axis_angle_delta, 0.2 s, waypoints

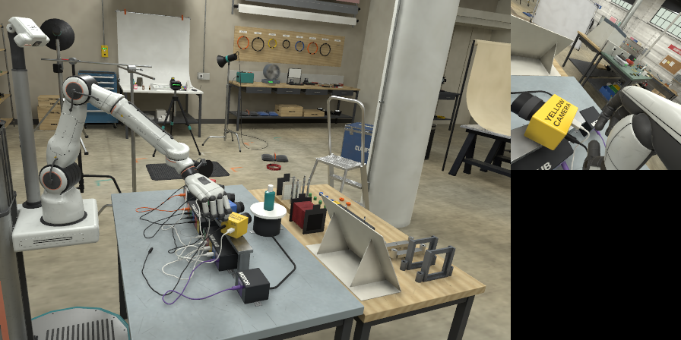R 589 -345 198, 14 -14 -98, 49 -85 19, 10, tips 24 44 154, 25 89 157, 9 62 105, -14 57 94, -30 56 84. Base. Camera 175 -1575 836, 39 87 -31, 92 -39 8

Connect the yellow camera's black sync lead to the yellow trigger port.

position: -0.6 -0.6 0.7; rotation: 0.40 0.79 -0.47 0.2; gripper: 0.9; thumb: 0.0 0.0 0.0; index: 0.0 0.0 -0.1; middle: 0.0 0.0 0.0; ring: 0.0 0.0 0.0; little: 0.0 0.0 0.0
base: 0.0 0.0 0.0
